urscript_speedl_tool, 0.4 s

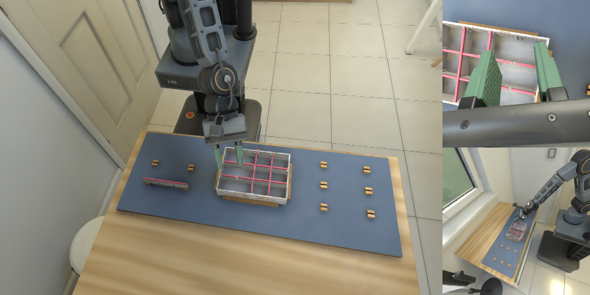R -32 560 316, 8 75 -66, -99 -1 -13, 37. Base. Camera 684, -8 84 53, 100 9 0

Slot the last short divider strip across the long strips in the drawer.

speedl(in_tool([-0.003, 0.178, -0.040, 0.86, -0.18, -0.90]), a=5)
rq_move(146)
set_base([0.000, 0.000, 0.000])
